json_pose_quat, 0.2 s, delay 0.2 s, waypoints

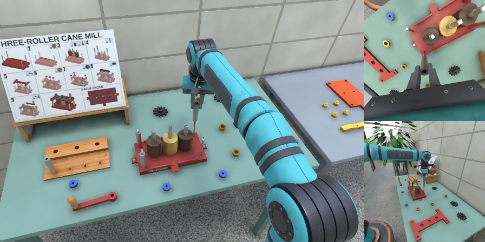R 634 -243 201, 0 0 -100, 64 77 0, 19. Camera 127 289 869, 51 -47 -72, -65 -76 4
{"arm": {"position": [0.634, -0.243, 0.201], "rotation": [0.002, -0.342, -0.940, -0.001], "gripper": 0.019}}

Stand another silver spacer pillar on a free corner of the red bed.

{"arm": {"position": [0.634, -0.243, 0.171], "rotation": [-0.002, -0.342, -0.940, 0.001], "gripper": 0.000}}
